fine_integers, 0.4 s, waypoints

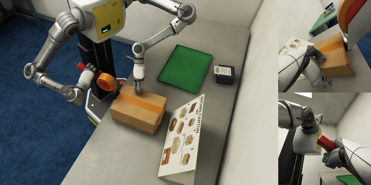R 186 -243 1031, -60 74 -31, 24 54 81, 0, tips 23 67 116, 21 43 72, 5 41 72, -11 38 67. L 441 -97 928, 3 -2 -100, -71 71 -3, 69, tips 12 -8 134, 25 -94 135, 6 -93 135, -11 -94 131. Base. Camera 1049 -688 1992, -42 42 -80, 72 70 -1
18574,-24268,103146,1387,-20946,-12448,0,2294,6728,11614,2102,4297,7227,470,4067,7166,-1122,3759,6685,44128,-9698,92849,-11972,28843,-396,6918,1165,-812,13366,2522,-9397,13531,625,-9303,13477,-1136,-9379,13131,0,0,0

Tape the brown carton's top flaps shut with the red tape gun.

19609,-23957,102730,1621,-21271,-12521,0,2867,9089,9502,1931,4362,6455,464,4290,6733,-1201,3955,6160,44134,-9685,91968,-12034,28987,23,7349,1185,-884,13358,2442,-9535,13510,752,-10048,13734,-1142,-9445,13130,2,-8,-2
